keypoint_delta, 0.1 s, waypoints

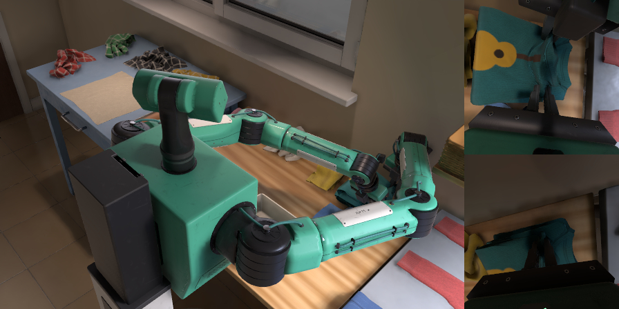R 554 1048 1135, 0 99 12, 63 9 -77, 11. L 459 1044 1057, 36 91 22, 62 -6 -78, 10. Base. Camera 1114, 0 62 78, 100 0 0

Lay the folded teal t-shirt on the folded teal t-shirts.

R501498502507500494501499502 L502500501495501503501500496 B500500500
